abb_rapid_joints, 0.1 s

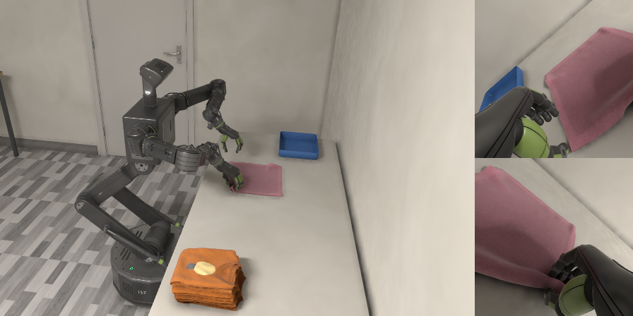R joints 99 37 -114 128 41 -76 102, 444 -105 795, 8 0 -100, 100 1 8, 15, tips 16 37 121, 21 66 124, 4 69 124, -13 69 122, -28 71 110. L joints 103 47 -102 139 53 -84 96, 401 130 865, 7 -1 -100, -100 0 -7, 43, tips 15 -18 124, 21 -76 125, 4 -76 125, -12 -76 122, -28 -78 109. Torso joints 286. Base. Camera 655 -1739 1827, -10 88 -47, 99 14 4
T_ROB_R: MoveAbsJ [99.0,37.5,-113.6,127.6,41.4,-75.6,102.0], vmax, fine, tool0;
T_ROB_R: g_MoveTo 15.3;
T_ROB_R: Set_thumb [16.0,37.3,121.3];
T_ROB_R: Set_index [21.2,65.8,123.9];
T_ROB_R: Set_middle [3.8,69.5,124.2];
T_ROB_R: Set_ring [-12.5,69.2,121.8];
T_ROB_R: Set_little [-27.9,70.5,109.6];
T_ROB_L: MoveAbsJ [103.2,46.7,-101.9,138.9,52.7,-84.2,96.5], vmax, fine, tool0;
T_ROB_L: g_MoveTo 42.9;
T_ROB_L: Set_thumb [15.1,-17.9,124.2];
T_ROB_L: Set_index [21.0,-75.8,125.3];
T_ROB_L: Set_middle [3.8,-75.9,125.1];
T_ROB_L: Set_ring [-12.3,-76.3,121.7];
T_ROB_L: Set_little [-27.9,-78.5,109.3];
Set_torso [285.7];
Set_base [0.0,0.0,0.0];

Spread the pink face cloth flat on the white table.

T_ROB_R: MoveAbsJ [98.8,37.5,-113.7,127.3,41.3,-75.4,101.9], vmax, fine, tool0;
T_ROB_R: g_MoveTo 9.0;
T_ROB_R: Set_thumb [16.0,39.3,121.3];
T_ROB_R: Set_index [21.2,61.5,124.1];
T_ROB_R: Set_middle [3.8,66.0,124.4];
T_ROB_R: Set_ring [-12.5,64.2,121.8];
T_ROB_R: Set_little [-27.9,65.5,109.6];
T_ROB_L: g_MoveTo 42.7;
T_ROB_L: Set_thumb [15.2,-18.3,124.1];
T_ROB_L: Set_index [21.0,-75.1,125.1];
T_ROB_L: Set_middle [3.8,-75.8,125.1];
T_ROB_L: Set_ring [-12.3,-77.1,121.7];
T_ROB_L: Set_little [-27.8,-78.3,109.3];
